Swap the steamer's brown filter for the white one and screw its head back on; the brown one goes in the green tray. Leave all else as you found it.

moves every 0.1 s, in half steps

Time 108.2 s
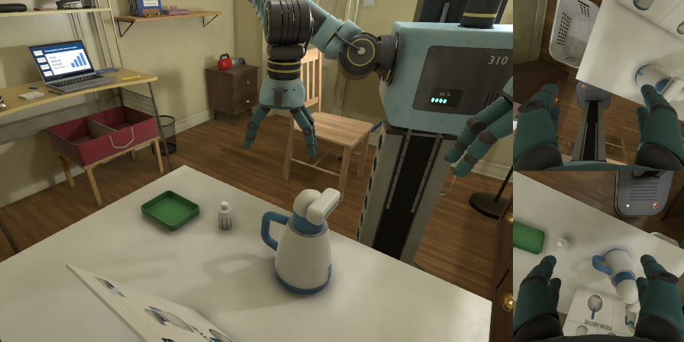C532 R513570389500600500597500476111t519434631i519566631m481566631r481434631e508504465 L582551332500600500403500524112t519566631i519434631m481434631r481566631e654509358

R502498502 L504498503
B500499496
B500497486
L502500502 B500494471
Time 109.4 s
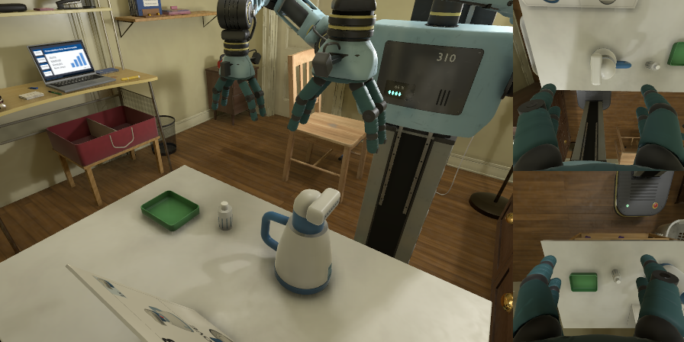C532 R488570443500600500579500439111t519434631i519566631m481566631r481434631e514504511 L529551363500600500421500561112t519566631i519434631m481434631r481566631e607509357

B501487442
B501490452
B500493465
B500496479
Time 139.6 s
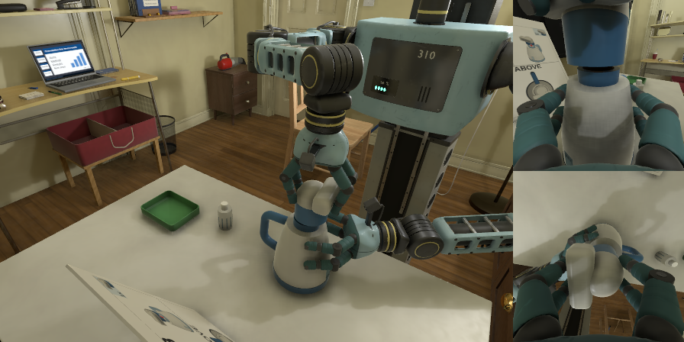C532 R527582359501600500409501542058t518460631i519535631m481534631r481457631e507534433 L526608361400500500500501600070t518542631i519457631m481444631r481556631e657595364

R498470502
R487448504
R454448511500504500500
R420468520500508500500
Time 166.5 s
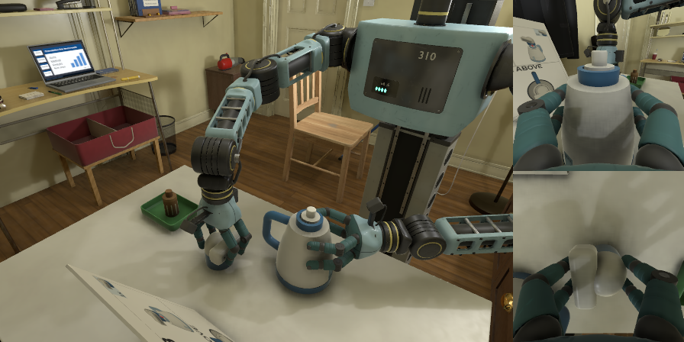C532 R482621367500600500419500559059t518464631i519539631m481538631r481463631e503553439 L527608361400500500500501600070t518542631i519457631m481444631r481556631e658595364

Li498541491m497538499r498464500
Li498541491m497539499r498464500
Li498541491m497538499r498464500
Li498541491m497538499r498464500
Li498541491m497538499r498464500
R500488502 Li498541491m497538499r498464500
R500466502 Li498541491m497538499r498464500
R500438500 Li498541491m497538499r498464500
R502412500 Li498541491m497538499r498464500
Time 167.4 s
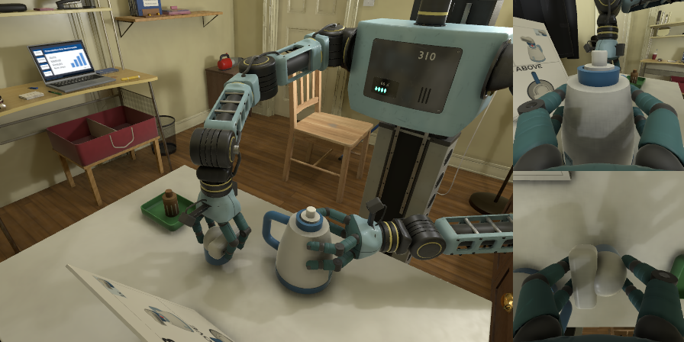C532 R482616367500600500419500558059t518464631i519539631m481538631r481463631e502551440 L527608361400500500500501600069t518542631i519457631m481444631r481556631e658595364

R504396501 Li498541491m497539499r498464500
R506386501 Li498541491m497539499r498464500
R510386499 Li498541491m497538499r498464500
R514388498 Li498541491m497538499r498464500
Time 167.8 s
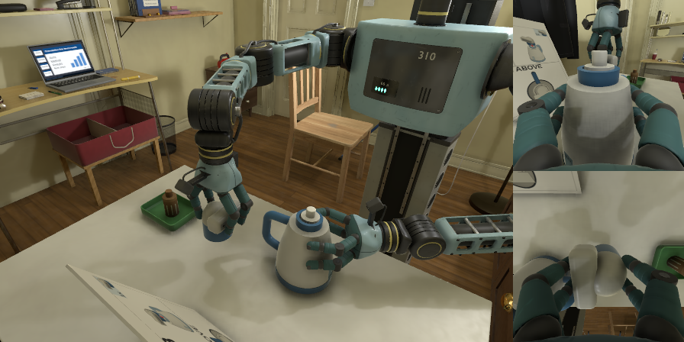C532 R483598367500600500419500559059t518464631i519539631m481538631r481463631e500543442 L527608361400500500500501600069t518542631i519457631m481444631r481556631e658595364

R514398498 Li498541491m497538499r498464500
R512414500 Li498541491m497539499r498464500
R510438501 Li498541491m497539499r498464500
Li498541491m497538499r498464500
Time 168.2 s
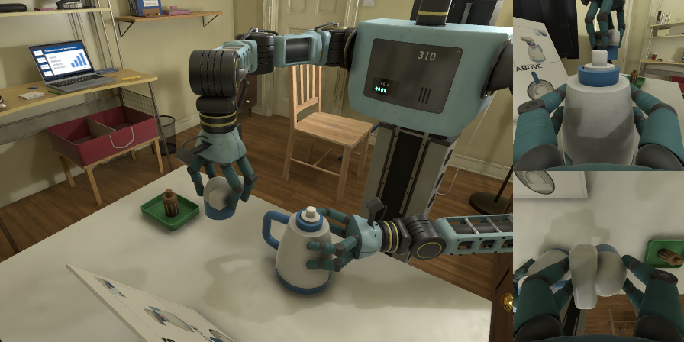C532 R485585367500600500419500559059t518464631i519539631m481538631r481463631e500537442 L527608361400500500500501600069t518542631i519457631m481444631r481556631e658595364

Li498541491m497538499r498464500
Li498541491m497538499r498464500
R500498500 Li498541491m497539499r498464500
Lt501473496i498541491m497539499r498464499
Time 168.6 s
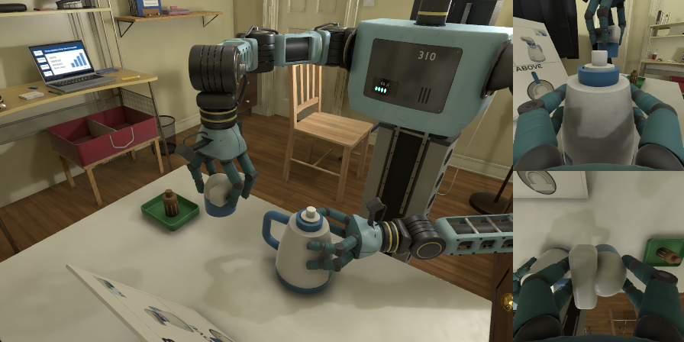C532 R485584367500600500419500559059t518464631i519539631m481538631r481463631e500536441 L527608361400500500500501600069t518542631i519457631m481444631r481556631e658595364

Li498541491m497538499r498464500
R506496501 Li498541491m497538499r498464500
R527486498 Lt500473496i498541491m497538499r498464499
R552472492 Li498541491m497538499r498464499
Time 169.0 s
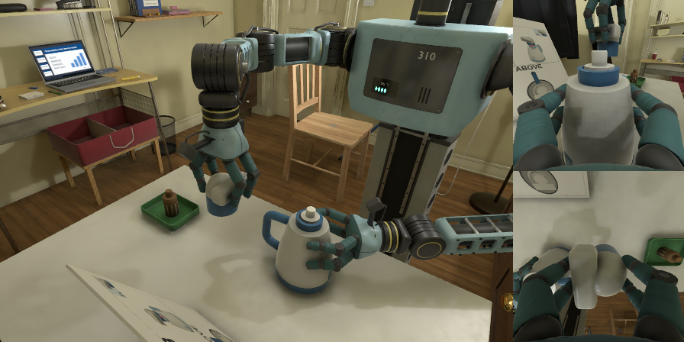C532 R487583366500600500419500559059t518464631i519539631m481538631r481463631e500536441 L527608361400500500500501600069t519542631i519457631m481444631r481556631e658595364

R581456486500502500500 Li498541491m497538499r498464499
R602448483 Li498541491m497538499r498464500
R616452479500504500500 Li498541491m497538499r498464500
R623462478 Li498541491m497538499r498464500
